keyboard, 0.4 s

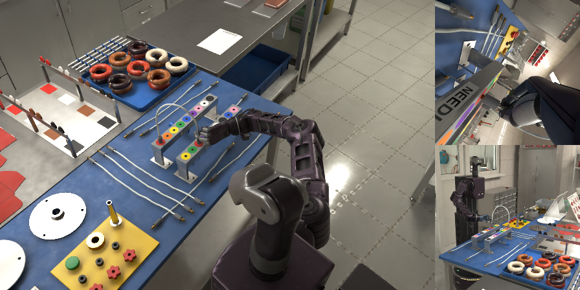R -65 930 923, -86 24 45, -46 0 -89, 0, tips 14 38 103, 20 44 106, 5 41 104, -8 34 50, -17 33 45. Base. Camera 1077, 0 73 68, 100 0 0

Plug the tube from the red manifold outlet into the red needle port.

> f11 thumb 0 1 0 index -1 -1 0 middle 0 -1 -1 ring 0 0 -2 little 0 1 -2
